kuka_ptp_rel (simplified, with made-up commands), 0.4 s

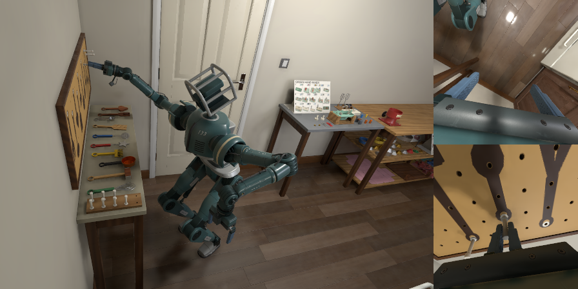R joints 142 107 -99 99 59 -30 16, 410 -665 410, 90 -35 25, 37 93 0, 11. L joints 19 114 -27 114 109 -76 12, 317 471 58, 0 0 -100, 0 100 0, 110. Torso joints 240. Base. Camera 907 923 961, -61 -58 -54, -75 64 15

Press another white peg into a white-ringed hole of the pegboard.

R: PTP_REL {A1 -1.19, A2 -2.97, A3 -2.15, A4 -3.99, A5 -0.88, A6 3.28, A7 1.56}
R: GRIP(0.2)
L: PTP_REL {A1 -0.44, A2 -0.26, A3 0.55, A4 -0.14, A5 -0.15, A6 -0.26, A7 0.20}
SET_base({forward -0.3, left 0.1, turn_left -0.05})
